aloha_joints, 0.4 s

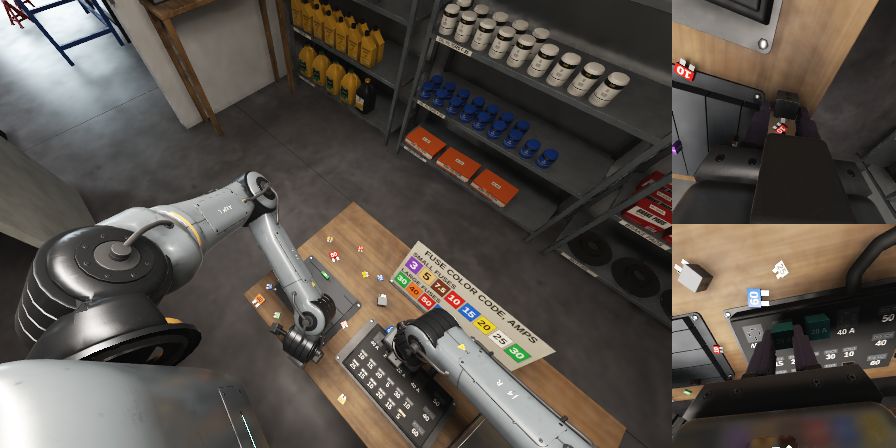R joints 76 1 -122 86 -57 -12 -15, 363 15 80, 0 0 -100, 19 -98 0, 27. L joints 42 39 -108 113 -54 -52 82, 169 151 20, 0 0 -100, -95 -33 0, 39. Torso joints 739. Base. Camera 196 55 894, 27 40 -88, 84 -55 0
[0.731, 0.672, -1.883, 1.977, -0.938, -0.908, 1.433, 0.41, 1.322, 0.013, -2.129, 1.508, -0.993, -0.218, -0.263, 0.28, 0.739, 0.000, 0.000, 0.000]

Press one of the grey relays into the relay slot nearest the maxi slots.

[0.732, 0.678, -1.881, 1.988, -0.947, -0.911, 1.442, 0.41, 1.290, -0.009, -2.146, 1.459, -0.974, -0.222, -0.280, 0.00, 0.736, 0.000, 0.000, 0.000]
